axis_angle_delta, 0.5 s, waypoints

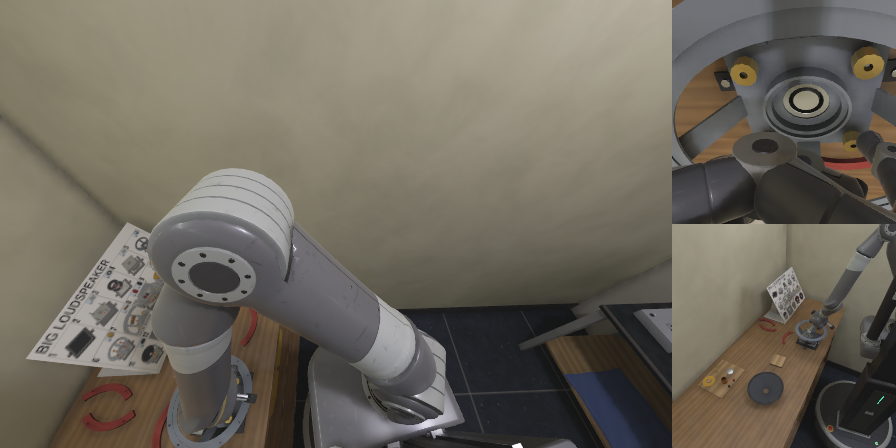R 146 460 86, 18 35 -92, -94 34 -5, 17, tips 0 30 124, 30 -53 61, 0 70 182, -30 -55 58. Base. Camera 16 141 864, 64 -13 -75, -20 -98 0

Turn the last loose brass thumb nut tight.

position: 0.8 0.9 -1.5; gripper: 1.6; thumb: 0.0 0.1 -0.1; index: 0.0 0.1 0.0; middle: 0.0 0.0 0.0; ring: 0.0 0.1 0.0
